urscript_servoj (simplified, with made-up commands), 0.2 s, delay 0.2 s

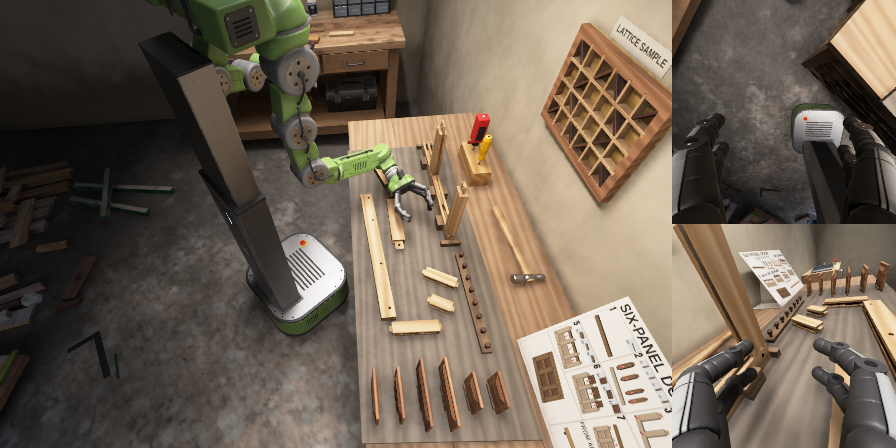R joints 7 -7 2 83 69 112 -12, 319 -472 101, -21 -94 -26, -95 26 -18, 66, tips 18 -41 147, 18 41 147, -18 41 146, -18 -41 147. L joints 19 -34 91 55 59 -146 130, 426 315 231, 0 0 -100, 0 -100 0, 126, tips 18 74 147, 18 -74 147, -18 -74 147, -18 74 147. Torso joints 817. Base. Camera -324 -901 989, 35 51 -78, 76 -64 -8
right: servoj([0.1308, -0.1199, 0.0373, 1.4417, 1.2097, 1.9520, -0.2164])
right: rq_move(121)
right: set_thumb([0.018, -0.041, 0.147])
right: set_index([0.018, 0.041, 0.147])
right: set_middle([-0.018, 0.041, 0.146])
right: set_ring([-0.018, -0.041, 0.147])
left: servoj([0.3269, -0.5872, 1.5825, 0.9588, 1.0243, -2.5525, 2.2685])
left: rq_move(0)
left: set_thumb([0.018, 0.074, 0.147])
left: set_index([0.018, -0.074, 0.147])
left: set_middle([-0.018, -0.074, 0.147])
left: set_ring([-0.018, 0.074, 0.147])
set_torso([0.817])
set_base([0.000, 0.000, 0.0000])

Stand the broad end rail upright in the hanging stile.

right: servoj([0.0486, -0.1091, 0.0732, 1.5179, 1.2761, 2.1475, 0.1318])
right: set_middle([-0.018, 0.041, 0.147])
